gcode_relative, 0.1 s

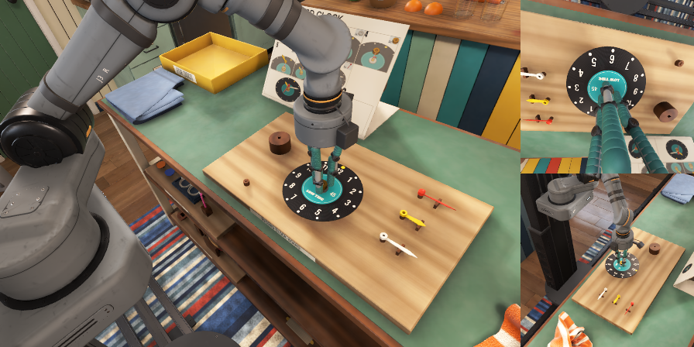R 515 -111 951, 0 0 -100, -78 62 0, 21. Base. Camera 152 -400 1452, 41 58 -70, 72 -68 -14

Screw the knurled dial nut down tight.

G91 G1 X0.0 Y0.0 Z0.0 A-0.1 B0.0 C-13.0 S0.0
